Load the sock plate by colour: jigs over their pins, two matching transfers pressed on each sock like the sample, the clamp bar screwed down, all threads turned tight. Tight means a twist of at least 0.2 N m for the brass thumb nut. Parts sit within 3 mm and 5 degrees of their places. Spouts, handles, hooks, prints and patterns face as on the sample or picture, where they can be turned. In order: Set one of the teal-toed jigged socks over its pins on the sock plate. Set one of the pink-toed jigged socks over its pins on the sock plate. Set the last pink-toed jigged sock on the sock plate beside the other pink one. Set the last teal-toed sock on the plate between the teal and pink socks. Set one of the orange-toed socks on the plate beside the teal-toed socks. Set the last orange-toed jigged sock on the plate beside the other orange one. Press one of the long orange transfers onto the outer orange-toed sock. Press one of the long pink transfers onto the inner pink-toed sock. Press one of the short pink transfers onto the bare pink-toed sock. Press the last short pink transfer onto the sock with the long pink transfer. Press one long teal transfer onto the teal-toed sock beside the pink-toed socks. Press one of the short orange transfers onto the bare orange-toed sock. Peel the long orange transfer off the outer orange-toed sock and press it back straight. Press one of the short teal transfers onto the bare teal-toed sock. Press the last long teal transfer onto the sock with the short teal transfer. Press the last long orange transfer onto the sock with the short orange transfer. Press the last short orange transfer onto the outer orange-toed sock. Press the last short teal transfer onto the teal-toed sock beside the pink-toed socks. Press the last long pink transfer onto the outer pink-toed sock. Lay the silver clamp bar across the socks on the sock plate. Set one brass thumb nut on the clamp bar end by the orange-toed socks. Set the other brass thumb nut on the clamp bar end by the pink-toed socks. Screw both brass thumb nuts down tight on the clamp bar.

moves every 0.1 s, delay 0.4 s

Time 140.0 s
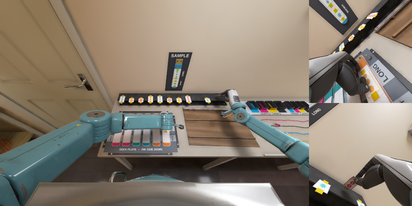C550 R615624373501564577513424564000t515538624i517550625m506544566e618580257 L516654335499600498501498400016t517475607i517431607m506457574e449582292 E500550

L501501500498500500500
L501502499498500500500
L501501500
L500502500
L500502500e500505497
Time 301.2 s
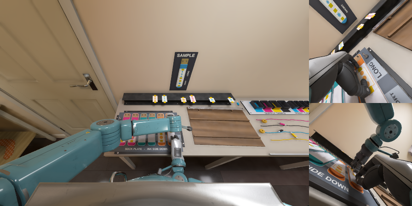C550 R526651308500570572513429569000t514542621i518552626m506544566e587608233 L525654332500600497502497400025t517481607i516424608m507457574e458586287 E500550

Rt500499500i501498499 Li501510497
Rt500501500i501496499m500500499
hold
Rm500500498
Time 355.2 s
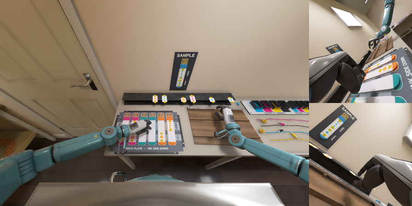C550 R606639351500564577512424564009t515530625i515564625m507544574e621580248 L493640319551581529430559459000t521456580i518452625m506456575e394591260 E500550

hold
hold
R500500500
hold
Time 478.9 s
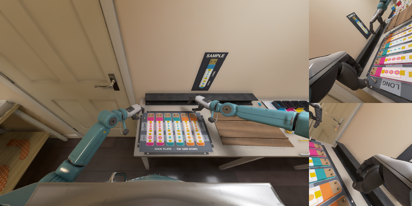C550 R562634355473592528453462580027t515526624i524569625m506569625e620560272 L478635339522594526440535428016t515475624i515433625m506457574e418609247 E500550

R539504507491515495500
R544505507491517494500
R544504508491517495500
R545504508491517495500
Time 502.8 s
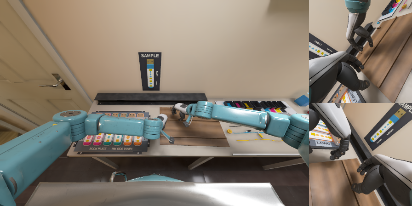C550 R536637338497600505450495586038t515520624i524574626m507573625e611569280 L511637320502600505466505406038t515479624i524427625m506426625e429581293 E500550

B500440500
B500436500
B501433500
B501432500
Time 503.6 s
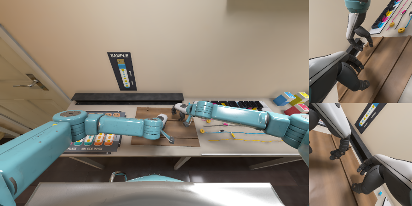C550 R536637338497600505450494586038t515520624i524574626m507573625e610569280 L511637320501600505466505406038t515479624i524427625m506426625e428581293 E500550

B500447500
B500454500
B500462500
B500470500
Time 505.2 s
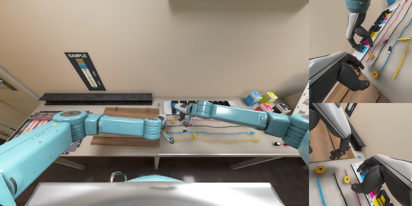C550 R536637338497600505450494586038t515520624i524574626m507573625e610569280 L511637320501600505466505406038t515479624i524427625m506426625e428581293 E500550

R495520500 L508520501
R496518500 L506517501
R499516500t500503500i500496500m500497500 L503515501t500497500i500503500m500502500
R500511500t500509500i500491500m500492500 L501511500t500491500i500508500m500508500
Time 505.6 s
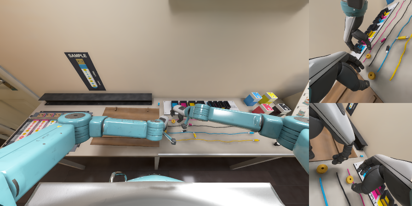C550 R534643338497600505450495586038t515520624i524574626m507573625e607572280 L514643320501600504466505406038t515479624i524427625m506426625e432584291 E500550

R500508500t500512500i500487500m500488500 L501508500t500488500i500512500m500512500e502501500
R500504500t500512500i500488500m500488500 L500505500t500489500i500512500m500512500e501499501
R500502500t500504500i500496500m500495500 Lt500498499i500502499m500501499
Rt501504499i499496499m499499499 Lt501491497i499502499m500503498
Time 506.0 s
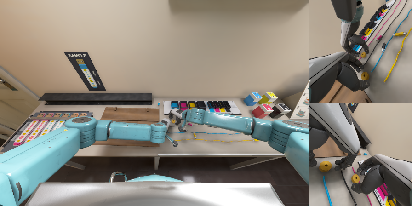C550 R532650338497600505450495586037t515521624i524573626m507573625e604577280 L516650320501600504466505406037t515479624i524427625m506427625e435587289 E500550

Rt502513495i498494497m499496497 Lt501483494i498505497m500506496
Rt502521493i498490496m499492496 Lt502481493i498507497m500508496
Rt503521492i498489496 Lt501481494i499509497m500510496
Rt502521493i498487496m500491497 Lt501485496i499508498m500509497
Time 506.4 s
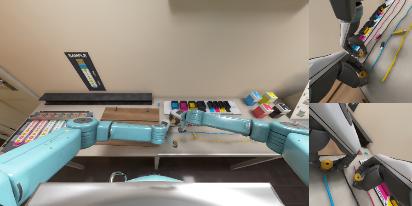C550 R532652338497600505450494586020t515528625i524563627m507563626e603578279 L516652320501600505466505406021t515472625i524437625m506435625e436587289 E500550

L500500500t500489497i500506499m500507498
Rt502520494
R500499500 L500498500
R500495500 L500494500
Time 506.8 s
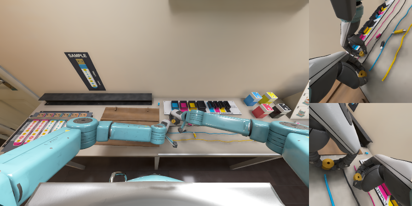C550 R532653338497600505450494586018t515530624i524564626m506563625e603578279 L516653320501600505466505406018t516468623i523437625m506435625e436587289 E500550

R501487501500499500500 L499488501501499500500
R504477502500498500500 L496481501501497500500
R509471504500494500500 L490475502500493500500
R517470507500488500500e517466506 L483472505500488500500
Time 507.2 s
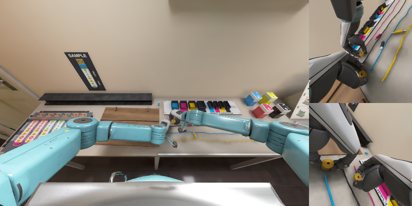C550 R532652338497600505450495586017t515530624i524563626m507562625e604577279 L516652320501600504466505406018t516469624i524437625m507435625e436587289 E500550

R523477509499484500500 L477476507500483500500
R527487510499482500500 L475484507500481500500t500486496i498506498m499509497e492497501
R525495509499484500500 L474492507500480500500t500484495i498507498e493500499
R519498508500488500500 L474497507500480500500t500486496e494502497
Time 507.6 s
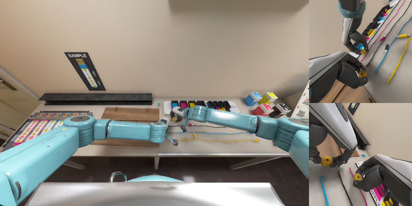C550 R535643339497600505444494583017t515530624i524563626m507562625e609568281 L513643321501600505473505404018t516469624i524437625m507435625e432585291 E500550

R511499505500493500500 L473500507500480500500t500488496i499505498m500507497
R504500503500497500500 L473500507500480500500
R501500501500499500500 L474500507500480501500
L474500507500480501500m500507498
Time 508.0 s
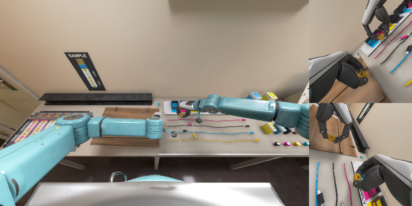C550 R544638342496600503428495569017t515530624i524563626m507562625e612558283 L504638324500600506497506400018t516469624i524437625m506435625e430584290 E500550

L473500508500480500500
L473500508500480500500
L473500507500480501500e496501499
L474500507500480501500e497500500
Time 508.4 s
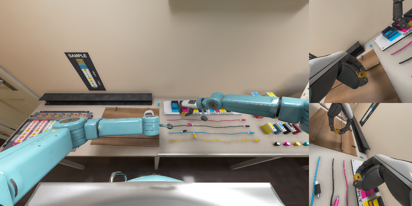C550 R547638344496600503424495564017t515530624i524563626m507562625e612555284 L493638327499600505526505404018t516469624i523437625m506435625e427586288 E500550

L474500508500480500500e497500499
L474500508500480500500
L473500507500481500500
L473500507500481500500
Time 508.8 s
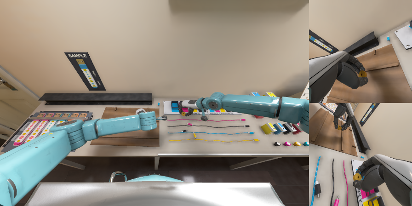C550 R547638344496600503424495564017t515530624i524563626m507562625e612555284 L481638330497600504553505415018t516469624i523437625m506435625e425588287 E500550

L473500507500480501500
L474500508500480501500e498496504
L475500508500480500500t499488497i500505499m500507497e494486510
L474499508500480500500e492481513
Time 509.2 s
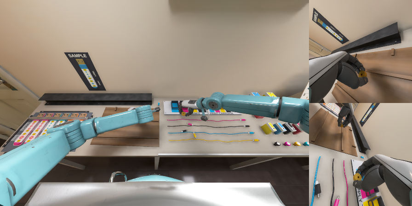C550 R547638344496600503424495564017t515530624i524563626m507562625e612555284 L470638333497600504575505434018t516469624i523437625m506435625e424588286 E500550

L475499507500482501500e493483511
L478500506500484501500t499487496m500508497e495488507
L484500504500488500500e496493504
L492500502500494500500t500486496
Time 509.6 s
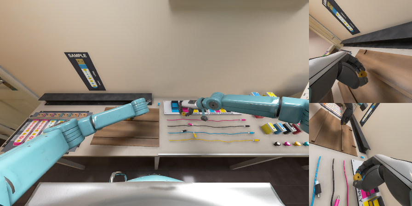C550 R547638344496600503424495564017t515530624i524563626m507562625e612555284 L459638336495600502591505459018t516469624i524437625m506435625e422586287 E500550

L497500501500498500500
hold
hold
Lt501485495i499506498m500509496 B500501500
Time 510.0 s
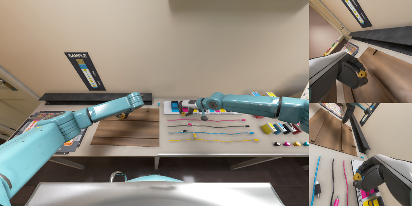C550 R547638344496600503424495564017t515530624i524563626m507562625e612555284 L450638339495600501598506481018t515469624i524438625m506435625e420581291 E500550

Lt501484495 B500504500
B500510500
B500517500
B500524500
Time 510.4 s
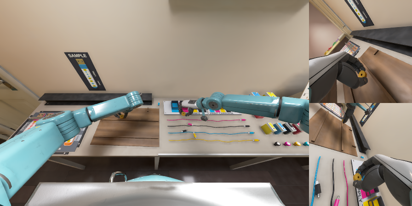C550 R547638344496600503424495564017t515530624i524563626m507562625e612555284 L449638339495600501598506483018t515469624i524438625m506435625e419580291 E500550

B500530500
B500536500
B501542500
B501548500
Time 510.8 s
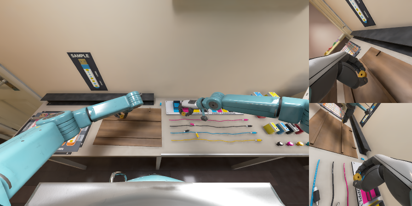C550 R547638344496600503424495564017t515530624i524563626m507562625e613555284 L449638339494600501598506482018t515469624i524438625m507435625e420580291 E500550

B500553500
B500558500
B500561500
B500564500
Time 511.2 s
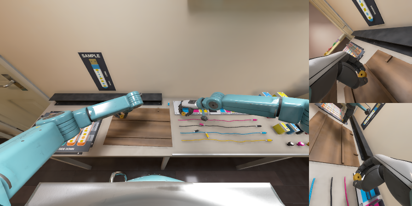C550 R547638344496600503424495564017t515530624i524563626m507562625e615555284 L449638339494600501598506482018t515469624i524438625m507435625e422580291 E500550

B501567500
B501569500
Lt502484495m499510496 B500571500
B500572500
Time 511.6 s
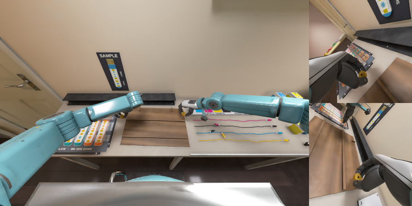C550 R547638344496600503424495564017t515530624i524563626m507562625e612555284 L449638339494600501598506482018t515469624i524438625m507435625e419580291 E500550

B501571500
B501570500
B500569500
B500568500
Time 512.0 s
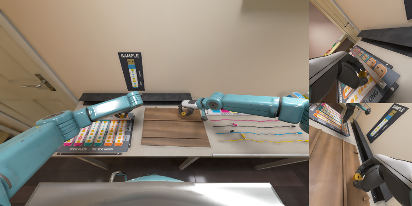C550 R547638344496600503424495564017t515530624i524563626m507562625e616555284 L449638339495600501598506482018t515469624i524438625m506435625e423580291 E500550

B500565500
B501562500
B501558500
B500553500
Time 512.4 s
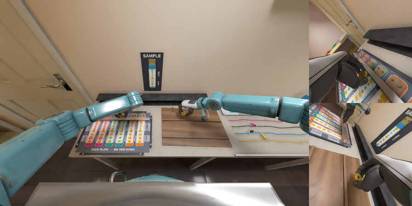C550 R547638344496600503424495564017t515530624i524563626m507562625e616555284 L449638339495600501598505482018t516469624i524438625m506435625e423580291 E500550

B500548500
B500543500
B500537500
B500531500
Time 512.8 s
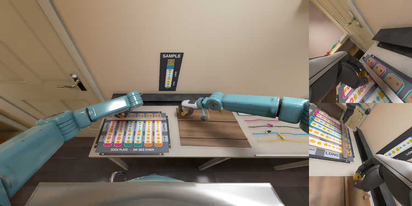C550 R547638344496600503424495564017t515530624i524563626m507562625e613555283 L449638339495600501598505482018t516469624i524438625m506435625e420580290 E500550

B500524500
Rt501520493 B500518500
B500511500
hold
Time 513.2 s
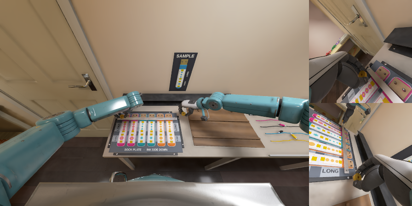C550 R547638344496600503424495564017t515530624i524563626m507562625e614555284 L449638339495600501598505482018t516469624i524438625m506435625e422580291 E500550

hold
hold
hold
hold
